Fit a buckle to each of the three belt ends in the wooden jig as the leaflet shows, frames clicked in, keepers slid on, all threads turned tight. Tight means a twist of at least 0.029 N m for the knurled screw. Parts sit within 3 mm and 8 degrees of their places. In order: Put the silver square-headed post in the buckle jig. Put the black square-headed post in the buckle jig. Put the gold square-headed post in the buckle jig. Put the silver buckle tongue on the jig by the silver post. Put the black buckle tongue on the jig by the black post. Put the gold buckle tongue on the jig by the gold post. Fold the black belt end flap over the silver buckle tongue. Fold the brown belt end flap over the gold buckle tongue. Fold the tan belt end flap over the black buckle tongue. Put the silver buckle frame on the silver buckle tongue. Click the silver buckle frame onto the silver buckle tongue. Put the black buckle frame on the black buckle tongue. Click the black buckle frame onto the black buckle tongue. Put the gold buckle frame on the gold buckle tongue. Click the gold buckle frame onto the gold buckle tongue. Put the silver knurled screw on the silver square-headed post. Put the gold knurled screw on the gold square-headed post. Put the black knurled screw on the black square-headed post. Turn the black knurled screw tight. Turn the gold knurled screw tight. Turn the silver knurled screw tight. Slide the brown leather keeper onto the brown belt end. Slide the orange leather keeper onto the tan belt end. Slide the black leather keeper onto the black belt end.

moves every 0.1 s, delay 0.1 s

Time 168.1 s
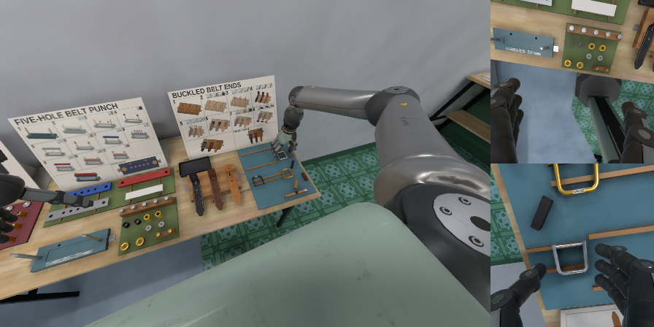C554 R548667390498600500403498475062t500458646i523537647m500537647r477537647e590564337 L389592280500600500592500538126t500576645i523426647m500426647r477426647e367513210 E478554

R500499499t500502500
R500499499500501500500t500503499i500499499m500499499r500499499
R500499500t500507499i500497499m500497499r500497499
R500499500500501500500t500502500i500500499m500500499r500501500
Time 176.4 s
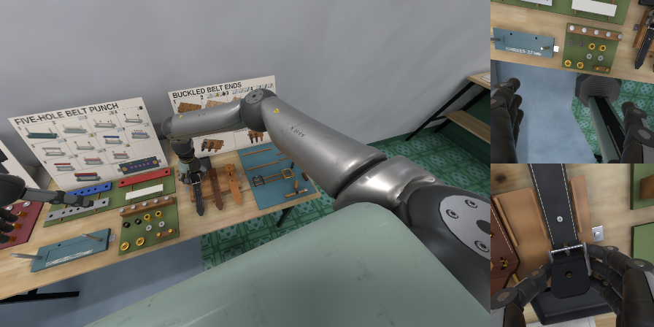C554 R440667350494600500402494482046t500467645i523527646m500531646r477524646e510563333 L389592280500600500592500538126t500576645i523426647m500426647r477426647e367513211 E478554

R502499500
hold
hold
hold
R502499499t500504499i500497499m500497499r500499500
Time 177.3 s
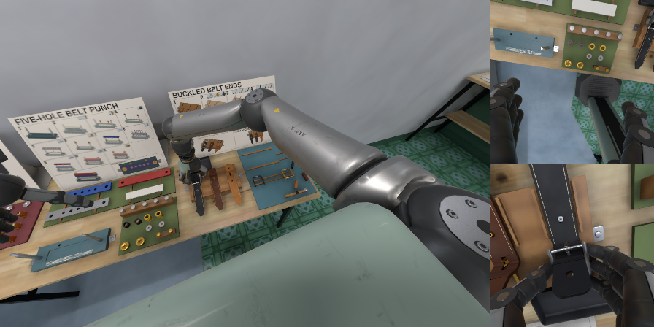C554 R441667350494600500402494482048t500466645i523528646m500532646r477524646e510563333 L389592280500600500592500538126t500576645i523426647m500426647r477426647e367513211 E478554

Rt500499500i500501500m500502500r500502500
Rt500496500i500503500m500503500r500504500
Rr500503500
Rm500501500
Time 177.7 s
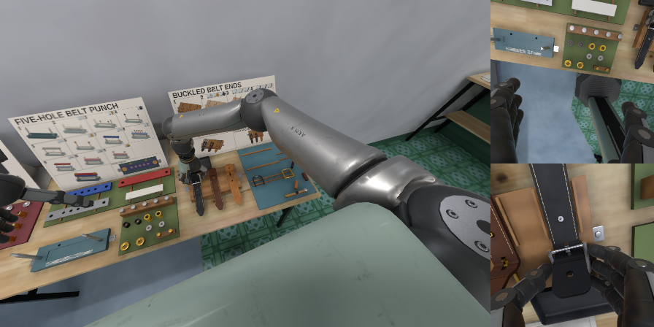C554 R441667350494600500402494482052t500464645i523530646m500534646r477527646e510563333 L389592280500600500592500538126t500576645i523426647m500426647r477426647e367513211 E478554

Rm500499500
Rm500499500
hold
hold
R503498496501493499500
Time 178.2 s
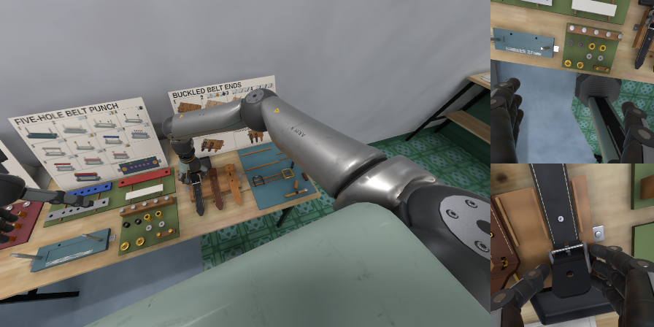C554 R441667350494600500402494482054t500462645i523532646m500534646r477529646e510563333 L389592280500600500592500538126t500576645i523426647m500426647r477426647e367513211 E478554

R504496492502487499500
R503492494501490499500
R502491498t500501500
R502494499
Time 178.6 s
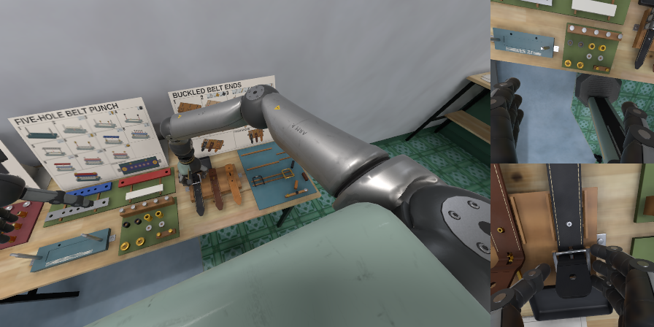C554 R441665348495600501405496469054t500462645i523532646m500534646r477529646e510561334 L389592280500600500592500538126t500576645i523426647m500426647r477426647e367513211 E478554

R502498499i500502500r500503500
Rt500502500i500503500r500506500
Rt500501500
R501499499t500501500i500498500m500499500r500498500
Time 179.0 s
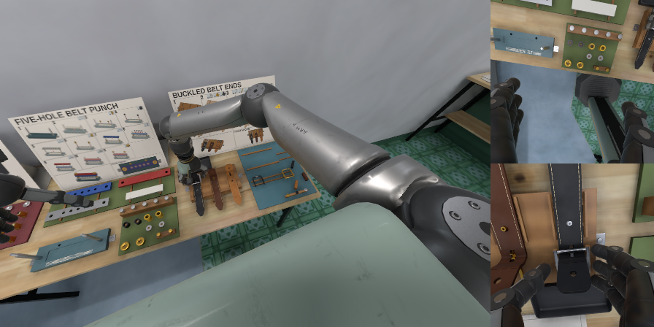C554 R441664348495600501405496469053t500463645i523533646m500534646r477532646e510560334 L389592280500600500592500538126t500576645i523426647m500426647r477426647e367513211 E478554

Rt500505500i500494500m500495500r500495500
Rt500508500i500490500m500492500r500491500
Rt500511500i500495500m500490500r500496500
Rt500505500i500496500m500495500r500496500
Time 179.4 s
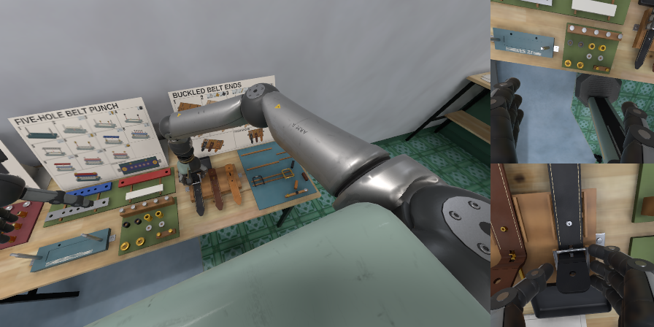C554 R441664348495600501405496469044t500468645i523527646m500529646r477527646e510560334 L389592280500600500592500538126t500576645i523426647m500426647r477426647e367513211 E478554

Rt500505500i500497500m500496500r500497500
Rt500501500i500499500m500500501r500499500
Rt500505499i500498500m500498500r500498500
Rt500502500
Rt500502499r500499500
Rt500505499i500498500m500497499r500498500
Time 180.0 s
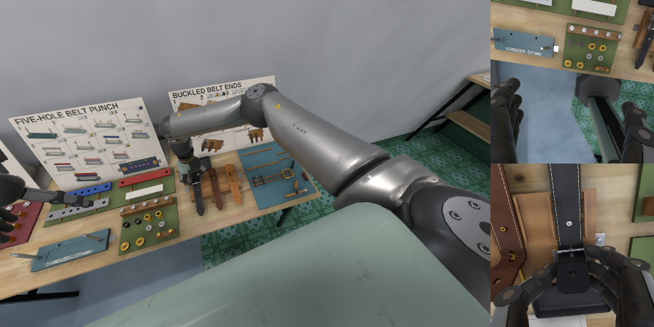C554 R441664348495600501405496469030t500475644i523523646m500523646r477523646e510560334 L389592280500600500592500538126t500576645i523426647m500426647r477426647e367513211 E478554

Rt500500501i500501500m500499500r500501500
Rt500503500i500499500m500499500r500499500
Rt500499501m500500501
hold
R502500500
hold
Rr500500501
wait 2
R501501499
